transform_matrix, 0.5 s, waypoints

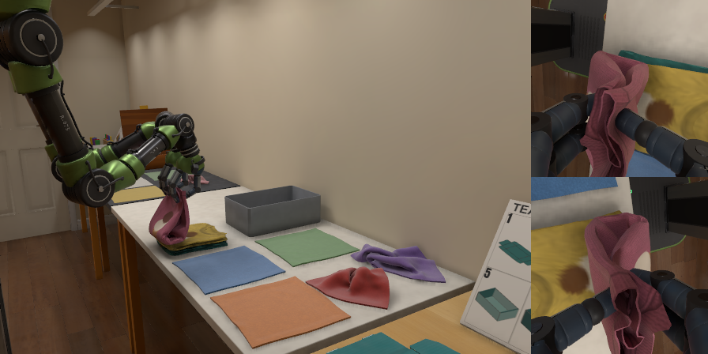R 475 -45 179, -31 7 -95, -95 7 32, 1, tips 0 -4 139, 12 14 146, -12 14 146. L 478 64 179, -31 -7 -95, 95 7 -32, 1, tips 0 5 140, 12 -14 146, -12 -12 146. Base. Camera 34 -1386 538, 48 85 -21, 87 -50 -3
right matrix: -0.086 -0.945 -0.314 0.475 -0.995 0.068 0.066 -0.045 -0.041 0.319 -0.947 0.179; gripper: 0.001; thumb: 0.000 -0.004 0.139; index: 0.012 0.014 0.146; middle: -0.012 0.014 0.146
left matrix: -0.085 0.946 -0.314 0.478 0.995 0.065 -0.072 0.064 -0.048 -0.319 -0.947 0.179; gripper: 0.001; thumb: 0.000 0.005 0.140; index: 0.012 -0.014 0.146; middle: -0.012 -0.012 0.146
base: 0.000 0.000 0.000

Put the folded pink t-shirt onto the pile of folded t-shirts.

right matrix: -0.096 -0.804 -0.586 0.550 -0.995 0.068 0.070 -0.046 -0.016 0.590 -0.807 0.115; gripper: 0.000; thumb: 0.000 0.014 0.129; index: 0.012 -0.011 0.134; middle: -0.012 -0.010 0.134
left matrix: -0.098 0.807 -0.582 0.553 0.995 0.068 -0.073 0.064 -0.020 -0.586 -0.810 0.114; gripper: 0.000; thumb: 0.000 -0.015 0.129; index: 0.012 0.010 0.134; middle: -0.012 0.010 0.134
